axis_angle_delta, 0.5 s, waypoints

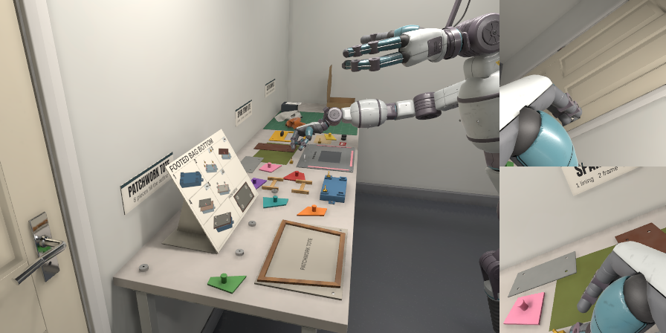R 890 -533 66, 38 69 -61, 84 -54 -10, 7, tips 21 39 154, 24 78 155, 9 54 93. L 839 366 588, 89 -45 -9, -43 -88 19, 119, tips 21 14 152, 30 -130 154, 6 -130 154. Base. Camera 1038 1205 636, 5 -93 -36, -100 -5 -1

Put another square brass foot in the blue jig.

right position: 2.8 5.6 -3.8; rotation: -0.70 0.30 -0.65 0.1; thumb: 0.0 0.0 0.0; middle: 0.0 0.0 0.0
left position: 0.0 0.0 0.0; thumb: 0.0 0.0 0.0; index: 0.0 0.0 0.0; middle: 0.0 0.0 0.0
base: 0.0 0.0 0.0
